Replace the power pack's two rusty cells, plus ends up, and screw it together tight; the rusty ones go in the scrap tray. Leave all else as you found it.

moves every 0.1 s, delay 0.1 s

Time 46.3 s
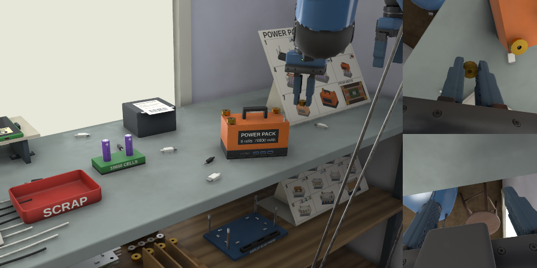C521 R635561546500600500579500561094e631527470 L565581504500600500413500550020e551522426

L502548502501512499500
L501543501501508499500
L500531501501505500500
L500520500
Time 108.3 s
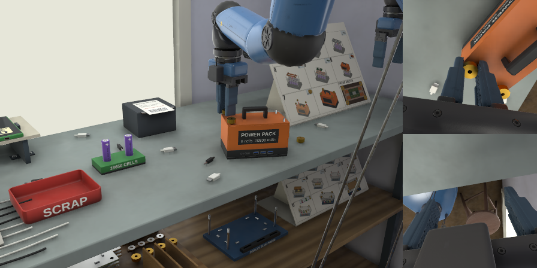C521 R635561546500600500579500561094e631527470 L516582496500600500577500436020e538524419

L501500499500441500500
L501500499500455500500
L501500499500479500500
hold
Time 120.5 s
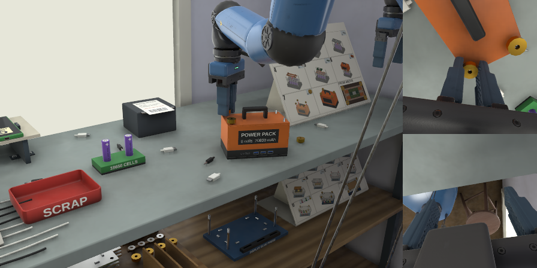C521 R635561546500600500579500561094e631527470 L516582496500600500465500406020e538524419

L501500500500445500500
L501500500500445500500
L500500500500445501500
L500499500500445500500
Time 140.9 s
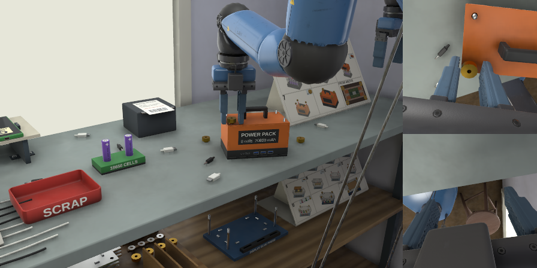C521 R635561546500600500579500561094e631527470 L518582480500600500600500491030e542527403

L500499500500556500500
L500499500500558500500
L500500500500558500500
L500500500500558500500
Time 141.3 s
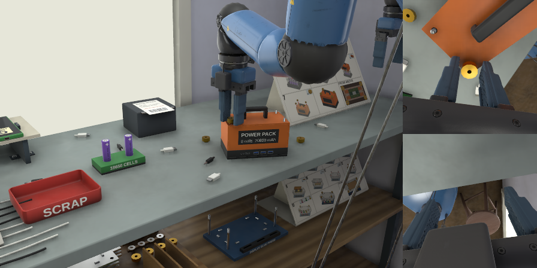C521 R635561546500600500579500561094e631527470 L518582480500600500557500418030e542527403

L500500500500558500500
L500499500500558500500
L500500500500558500500
L500500500500559500500
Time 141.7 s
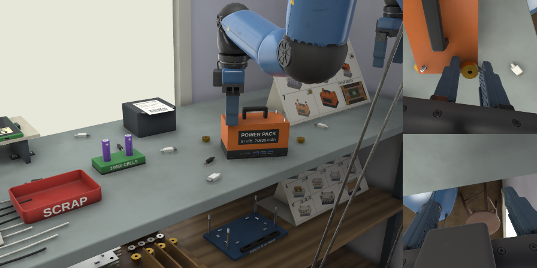C521 R635561546500600500579500561094e631527470 L518582480500600500471500404030e542527403

L500500499500559500500
L500499500500558500500
L500500500500558500500
L500500500500558500500
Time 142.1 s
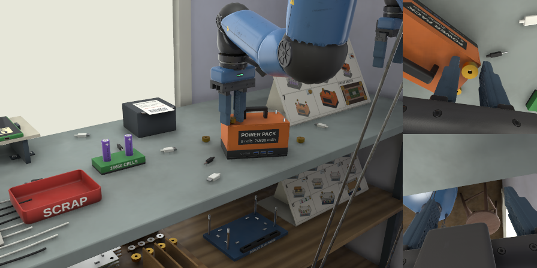C521 R635561546500600500579500561094e631527470 L518582480500600501407500463030e542527403

L500500500500558500500
L500499500500558501500
L500499500500558501500
L500500500500558500500
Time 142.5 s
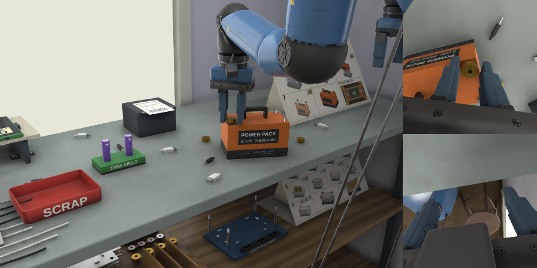C521 R635561546500600500579500561094e631527470 L518582480500600501413499549030e542527403

L500500500500558500500
L500500500500558500500
L500500499500558500500
L500500500500558500500
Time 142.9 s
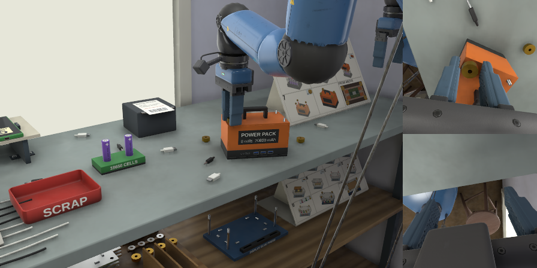C521 R635561546500600500579500561094e631527470 L518582480500600500484500599030e542527403

L500500500500559500500
L500499500500558501500
L500499500500558501500
L500500500500554500500
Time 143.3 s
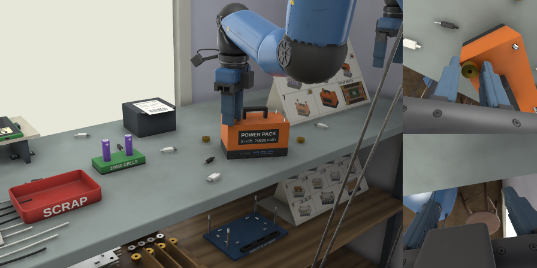C521 R635561546500600500579500561094e631527470 L518582480500600500567500574030e542527403

L500500500500533500500
L500500500500511500500
hold
hold
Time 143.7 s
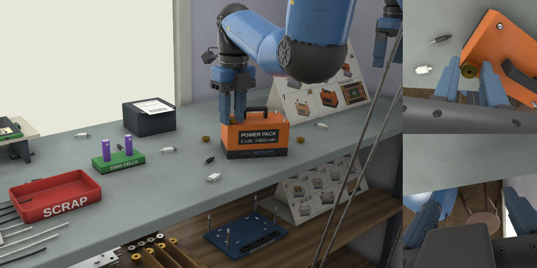C521 R635561546500600500579500561094e631527470 L518582480500600500586500551030e542527403

L500499499500500500482
hold
L500500500
hold
hold
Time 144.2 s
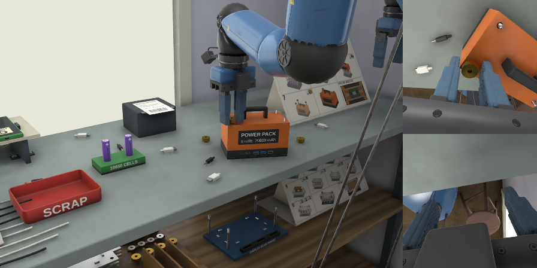C521 R635561546500600500579500561094e631527470 L518582480500600500586500551021e542527403

hold
L500500500500496500500
L500500500500475500500
L500500500500453500500
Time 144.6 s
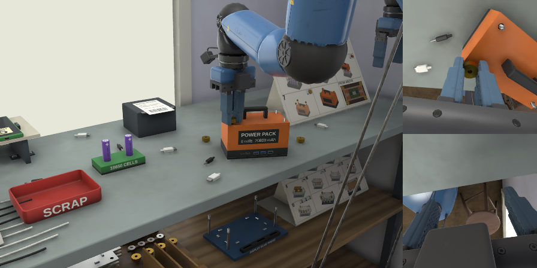C521 R635561546500600500579500561094e631527470 L518582480500600500577500564020e542527403

L500500500500444500500
L500500500500442500500
L500500500500441500500
L500500500500442500500
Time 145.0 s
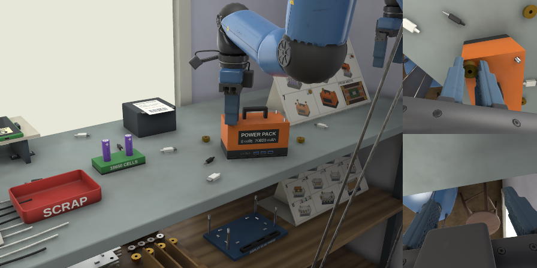C521 R635561546500600500579500561094e631527470 L518582480500600500499500600020e542527403

L500500500500442500500
L500500500500442500500
L500500500500442500500
L500500500500442500500
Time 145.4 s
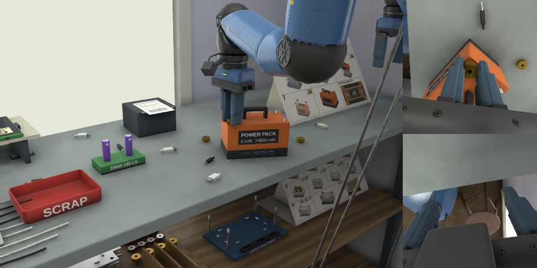C521 R635561546500600500579500561094e631527470 L518582480500600500421500562020e542527404

L500500500500442501500
L500500499500441501500
L500500499500442500500
L501500499500442500500
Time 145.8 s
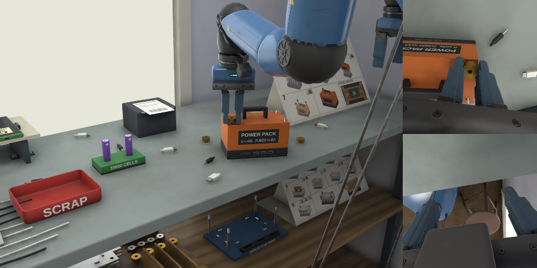C521 R635561546500600500579500561094e631527470 L518582480500600500403500477020e542527403

L501499500500442500500
L501499500501442500500
L501500500501442500500
L501500500500442500500
